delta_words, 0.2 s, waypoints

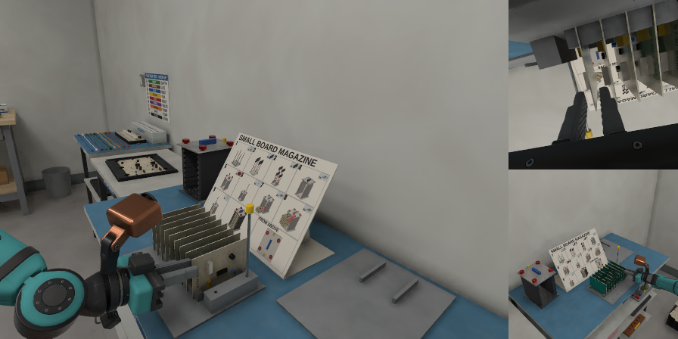R -117 374 479, 76 17 63, -64 -3 77, 17. Base. Camera 463, 1 32 95, 100 -4 0

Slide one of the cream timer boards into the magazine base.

R right 10 down 4 away 8 tipaway 0 B500500500
